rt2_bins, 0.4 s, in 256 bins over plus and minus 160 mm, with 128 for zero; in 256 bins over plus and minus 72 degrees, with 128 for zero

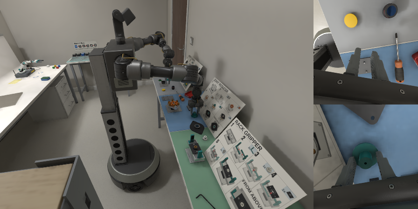R 566 -146 35, 0 0 -100, -100 -2 0, 42. L 420 286 116, 0 0 -100, 93 -37 0, 22. Base. Camera 167 -1154 818, 8 83 -55, 99 -12 -4

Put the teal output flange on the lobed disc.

0 128 128 128 128 128 128 250 128 128 128 128 128 128 205 128 128 128
